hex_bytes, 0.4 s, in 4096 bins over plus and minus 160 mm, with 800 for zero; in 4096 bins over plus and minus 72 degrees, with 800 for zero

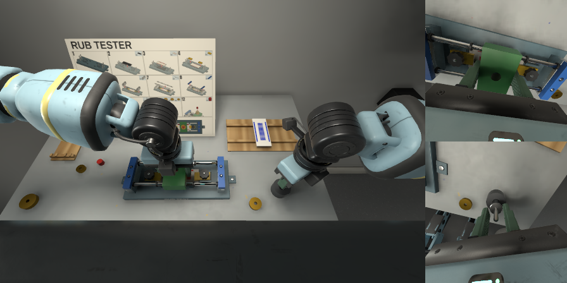R 195 436 175, 0 100 0, 86 0 51, 28. L -101 455 206, 0 100 0, 100 0 1, 58. Base. Head 0 56. Camera 514, 0 83 56, 100 0 0

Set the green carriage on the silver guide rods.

8018017F6800800800FFF8058058257FF80280F58A800800800800800
